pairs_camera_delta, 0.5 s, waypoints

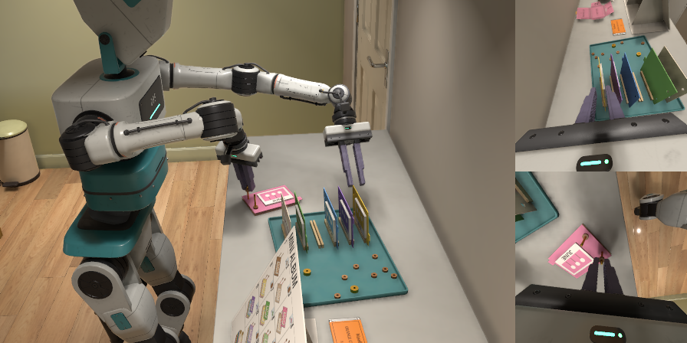R -29 44 1743, 18 70 69, -89 -18 42, 13. L 275 28 1580, 13 95 -27, -99 12 -7, 22. Base. Camera 1761, -6 -87 -49

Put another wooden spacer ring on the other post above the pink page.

R: position x=+2 y=+25 z=+14 grip=-13 | L: position x=+3 y=+32 z=+17 rotation rx=+0.1 ry=-0.2 rz=+0.4 | base forward=+0 left=+0 turn_left=+0.0
